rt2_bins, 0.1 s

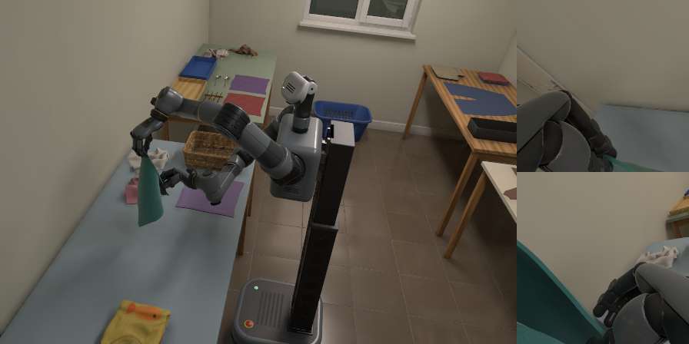R 571 125 1059, 82 38 -44, 42 -91 1, 23, tips 17 26 124, 25 66 125, 6 65 125, -14 67 121. L 611 183 1245, 4 8 -100, -58 -81 -9, 0, tips 12 -37 123, 23 -47 124, 6 -53 126, -13 -48 121. Base. Camera 62 1423 2098, 7 -82 -57, -98 -15 9

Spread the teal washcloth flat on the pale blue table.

0 128 129 127 128 128 128 221 128 130 128 128 126 128 128 126 128 129 127 128 128 128 128 128 128 128 255 128 128 128 128 128 128 128 128 128 128 128 128 128 128 128
